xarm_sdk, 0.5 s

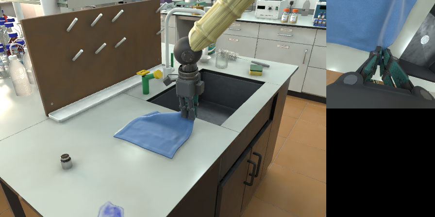R 712 -499 878, -7 -10 -99, -61 -79 12, 8. Camera 898 276 1328, -11 -87 -48, -99 13 -2
arm.set_servo_cartesian([712.0, -498.9, 877.7, 173.3, -0.4, -37.6])
arm.set_gripper_position(61)

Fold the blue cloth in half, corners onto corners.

arm.set_servo_cartesian([742.7, -457.7, 926.9, 166.9, 0.0, -37.6])
arm.set_gripper_position(40)
